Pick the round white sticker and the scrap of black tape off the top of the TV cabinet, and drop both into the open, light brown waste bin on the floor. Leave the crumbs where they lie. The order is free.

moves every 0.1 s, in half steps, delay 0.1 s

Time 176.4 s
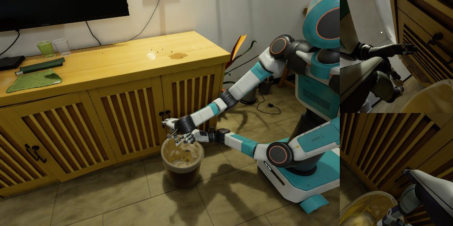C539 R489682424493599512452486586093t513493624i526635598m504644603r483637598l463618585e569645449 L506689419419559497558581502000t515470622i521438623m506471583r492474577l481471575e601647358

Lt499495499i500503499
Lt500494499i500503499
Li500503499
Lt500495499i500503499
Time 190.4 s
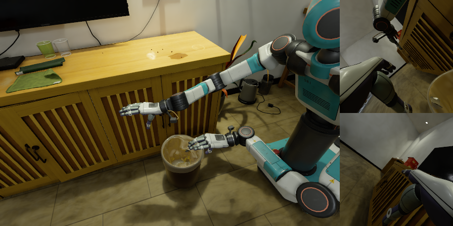C539 R453637402442581497419442496093t513493624i526635598m504644603r483637598l463618585e554626467 L524669388434575497575566503093t515510622i521397619m504395623r487394620l472398598e605643314

L522478491e510496480
L511490497
hold
hold
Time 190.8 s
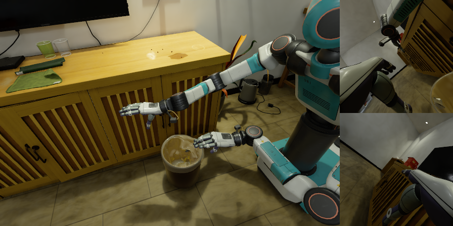C539 R453637402442581497419442496093t513493624i526635598m504644603r483637598l463618585e554626467 L529665386433574498574567501093t515510622i521397619m504395623r487394620l472398598e608642309

hold
hold
hold
L499498502
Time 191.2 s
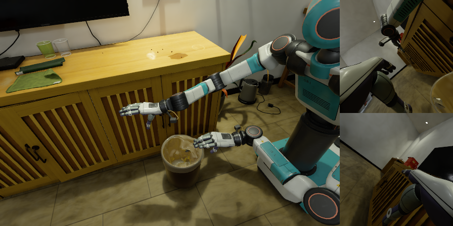C539 R452637402442581497419442496093t513493624i526635598m504644603r483637598l463618585e554626467 L529665386433574498574567501093t515510622i521397619m504395623r487394620l472398598e607642309

L499498502
R500500500
R499500502
hold
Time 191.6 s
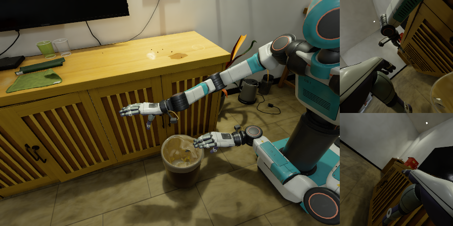C539 R453638402442581497419442496093t513493624i526635598m504644603r483637598l463618585e554626467 L528665386433574498574567501093t515510622i521397619m504395623r487394620l472398598e608642309

hold
hold
hold
hold
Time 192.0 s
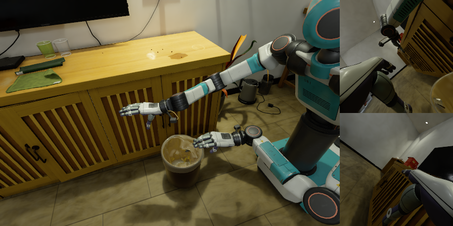C539 R452638402442581497419442496093t513493624i526635598m504644603r483637598l463618585e554626467 L528665386433574498574567501093t515510622i521397619m504395623r487394620l472398598e607642309

R501498498
hold
hold
hold
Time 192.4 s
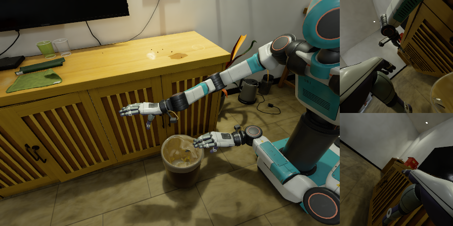C539 R452637402442581497419442496093t513493624i526635598m504644603r483637598l463618585e554626467 L528665386433574498574567501093t515510622i521397619m504395623r487394620l472398598e607642309

hold
hold
hold
hold
